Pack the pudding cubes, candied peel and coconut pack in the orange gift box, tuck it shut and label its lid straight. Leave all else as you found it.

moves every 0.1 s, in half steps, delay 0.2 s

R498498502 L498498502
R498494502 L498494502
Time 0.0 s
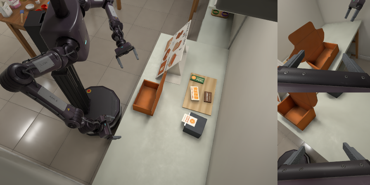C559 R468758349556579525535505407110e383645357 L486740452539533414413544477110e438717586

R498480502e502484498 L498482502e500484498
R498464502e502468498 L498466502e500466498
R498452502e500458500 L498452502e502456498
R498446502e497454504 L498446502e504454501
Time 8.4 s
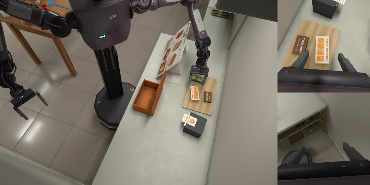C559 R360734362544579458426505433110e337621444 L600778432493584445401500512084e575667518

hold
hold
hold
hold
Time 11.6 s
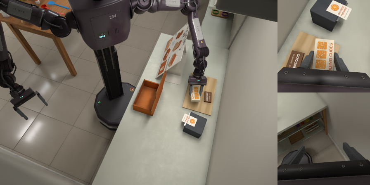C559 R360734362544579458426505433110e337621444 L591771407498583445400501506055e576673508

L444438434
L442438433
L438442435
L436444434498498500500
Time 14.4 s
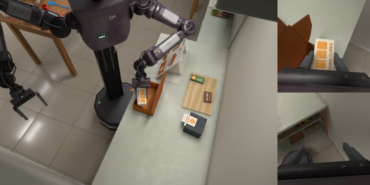C559 R360734362544579458426505433110e337621445 L507763403503583445400501496055e573686480

L545536544500496502500
L532526528500496502500
L516514513
hold
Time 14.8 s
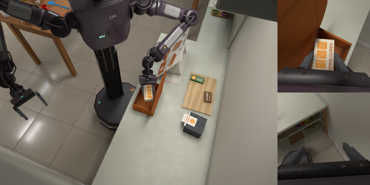C559 R360734363544579458426505433110e337622444 L517772412504584445400500493055e575682493

hold
hold
hold
hold
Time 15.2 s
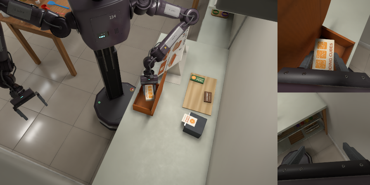C559 R360734362544579458426505433110e337622444 L517772413504584445400500493055e576682493

L501500504
hold
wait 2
L506520503500498500500
L510542504
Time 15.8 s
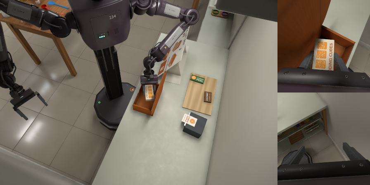C559 R360734362544579458426505433110e337621444 L517772413504584445400500493055e576682493

L510558502
L508564501
L506560501
L506552503
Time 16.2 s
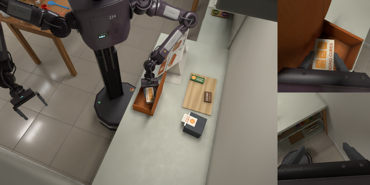C559 R360734362544579458426505433110e337621444 L519784413504584446400500492055e574687491

L504538503
L502526502500500500516
L500512502
hold
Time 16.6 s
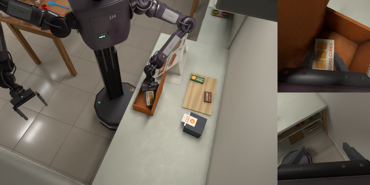C559 R360734362544579458426505433110e337621444 L520794413504584446400500492055e572691488

L501500504
hold
hold
hold
L500476502
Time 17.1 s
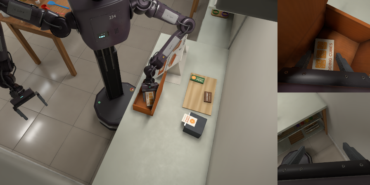C559 R360734362544579458426505433110e337621444 L520794413504584446400500492071e571691488

L500450502e513472508
L502430502
L498420500
L480418488
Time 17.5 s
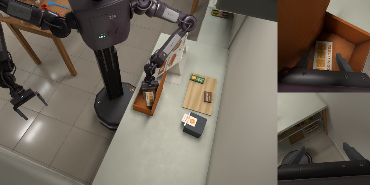C559 R360734362544579458426505433110e337621444 L520785413504584446400500492071e574686490

L460422473498502500500
L443430456
L437436443498502502500
L440438435
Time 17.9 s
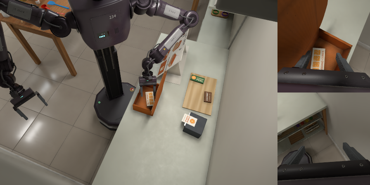C559 R360734363544579457426505433110e337621444 L512768407504583445400500493071e574684486

L449436432500502500539e466520401
L459432430500504500500
L472430426498504500500
L492428428498504500500
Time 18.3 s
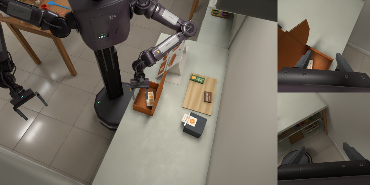C559 R360734362544579458426505433110e337621444 L500754391502583444400499496072e568688467

L512426429500504500500
L537428437500506500500
L557434449498506500500
L580444469498506500500
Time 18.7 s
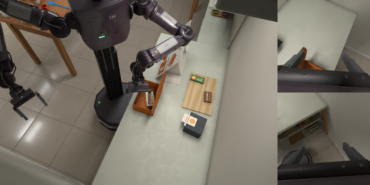C559 R360734362544579458426505433110e337621445 L502738375500582443400499499110e565683457

L595454488498508502500
L603468505498508502500
L604478520498506500500
L602488534498506500500
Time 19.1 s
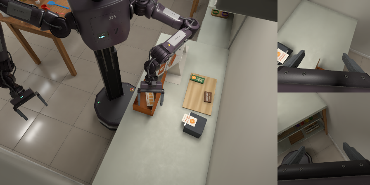C559 R360734362544579458426505433110e337621445 L522728371496582442400499505110e572676468

L599496541498506500500
L595502549498506500500
L594506557498506500500
L591510562498506500500
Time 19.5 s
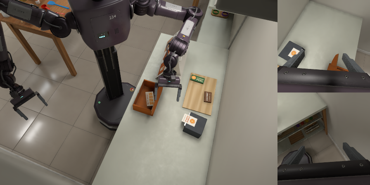C559 R360734362544579458426505433110e337621444 L546727381494581441400499510110e578672488

L586516565500506500500
L584520567500506500500
L581522571498506502500
L577526574
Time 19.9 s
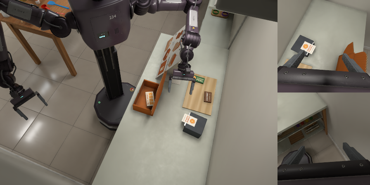C559 R360734362544579458426505433110e337621444 L563730393491581441401499514110e577667508

L574528576500504500500
L570530579500506500500
L567532580500506500500
L563534582500506500500
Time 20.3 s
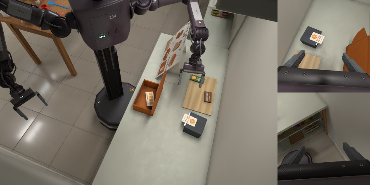C559 R360734362544579458426505433110e337622444 L581737412488580441402499518110e574660521

L561536581498506500500
L559540583498506500500
L555542584500506500500e491496517
L551544584500506500500
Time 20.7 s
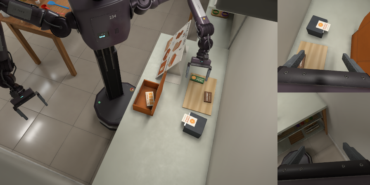C559 R360734362544579458426505433110e337622444 L593745427486580441403499523110e570655528

L551544584498506500500
L546552587500506500500
L542554584500506500500
L539558582498508500500
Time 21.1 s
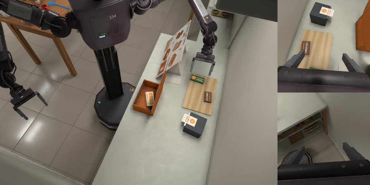C559 R360734363544579458426505433110e337622444 L604755446483579442404499527110e569655530

L535562579498508500500
L526568571500508498500
L518570560500510498500
L508560536498510500500
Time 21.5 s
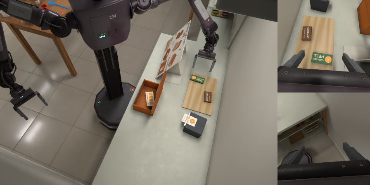C559 R360734363544579458426505433110e337622444 L613771464479579443406500535110e572659526

L500546512498506500500
L498524502500504500500
L498506502
hold
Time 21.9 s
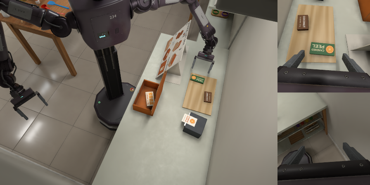C559 R361734362544579458426505433110e337622444 L613780467475578443408499539110e574667521

L498498502
hold
hold
hold
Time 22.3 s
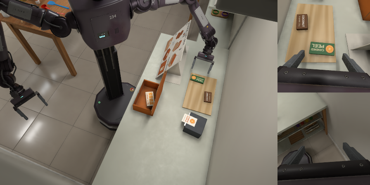C559 R360734363544579458426505433110e337622444 L613780467476579443408500539110e574667521

L498498498
hold
hold
hold
L497510491
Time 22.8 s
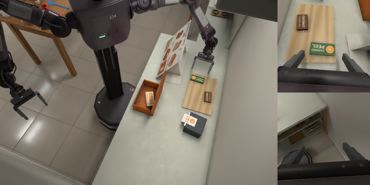C559 R360734363544579458426505433110e337622444 L613780467476579443408500539110e574667520

L495522481
L493534472
L491538470
L489538472
L490534476500500498484
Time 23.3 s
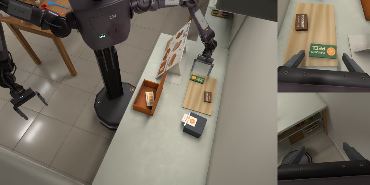C559 R360734362544579458426505433110e337622444 L612785462475579443408500539110e574673516

L491526482
L492518488
L495508493
hold
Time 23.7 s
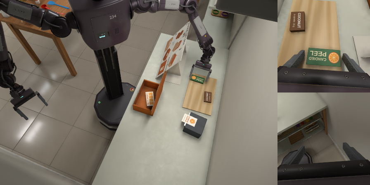C559 R360734362544579458426505433110e337622444 L610792457476579443408500539099e574677512

hold
hold
hold
L496484497
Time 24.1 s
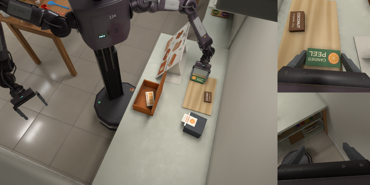C559 R360734363544579458426505433110e337622444 L610792457476579443408500539099e574677512

L495460495
L492430486496496501500
L482412473493494503500
L473410457493492503500
L465414441493494505500
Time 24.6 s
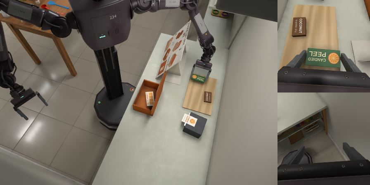C559 R361734362544579458426505433110e337622444 L609782454477578442407500537099e574667519

L460422434495494505500
L457428430495494503500
L453434429495494503500
L451436429495494503500
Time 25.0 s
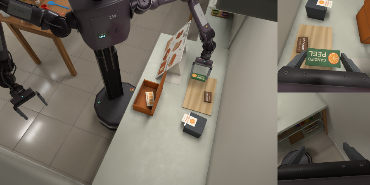C559 R360734362544579457426505433110e337622444 L601764441478575437405499532099e572660525

L447438428496496501500
L446442426496496501500
L444446426495494503500
L442448425495494503500
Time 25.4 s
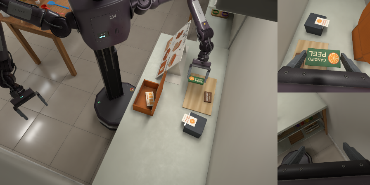C559 R360734363544579458426505433110e337622444 L591750424480572434404499528099e572658526

L439450427496496501500
L437452426496496501500
L435456428496494501500
L433458428496494501500
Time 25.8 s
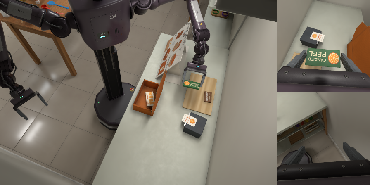C559 R360734362544579458426505433110e337622444 L578740408481570431403498524099e573661522

L431460429496494501500
L429462431498494502500e516520444
L424466434498492502500e514516440
L422468436496492501500
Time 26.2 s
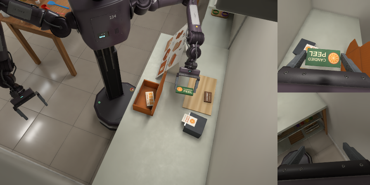C559 R360734362544579458426505433110e337621444 L561730389484568429402497519099e576665512

L417474439498492502500
L415478441497492504500
L412484446498492502500
L409488452498492502500
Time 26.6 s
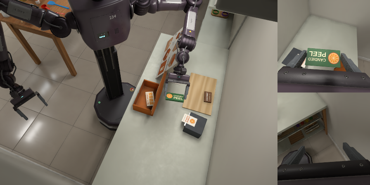C559 R360734362544579458426505433110e337621444 L543724375487566426401495513099e578670497

L405496460498490502500
L404506469498488502500
L403520486498486502500e475530421
L406532502500486502500e470530428
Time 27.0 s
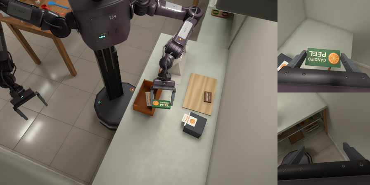C559 R360734362544579458426505433110e337621444 L522724365492565425400495505099e575676478

L416548526502486502500e470536448
L431560545502484500500
L453568563502484500500
L473570575504484501500
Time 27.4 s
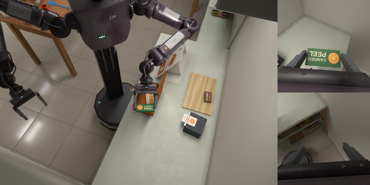C559 R360734362544579458426505433110e337621445 L505732368499566425400494495099e569684466

L493572580506484501500
L504572582506484501500
L518570584506486499500
L531566582508486499500e512466500
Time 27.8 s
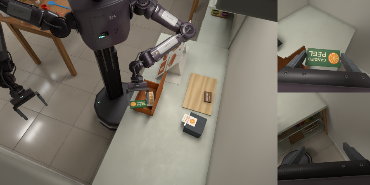C559 R360734362544579458426505433110e337621445 L500748383508569428402494483099e569688470

L541562582508484499500e511466496
L549562581510482500500e509470497
L556558578512480500500e506488511
L555550568513480498500e507504528
